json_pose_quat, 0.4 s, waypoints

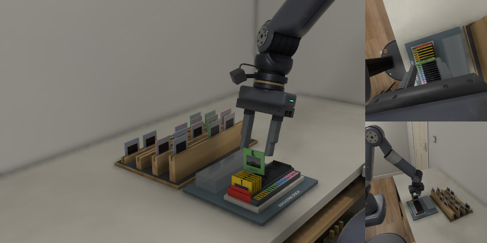R 426 36 119, -6 30 -95, 99 14 -1, 49. Base. Camera -107 641 458, 75 -58 -33, -62 -78 -3
{"arm": {"position": [0.426, 0.036, 0.119], "rotation": [0.122, -0.647, -0.746, -0.098], "gripper": 0.049}, "base": [0.000, 0.000, 0.000]}

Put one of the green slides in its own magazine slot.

{"arm": {"position": [0.426, 0.035, 0.114], "rotation": [0.121, -0.647, -0.746, -0.102], "gripper": 0.046}}
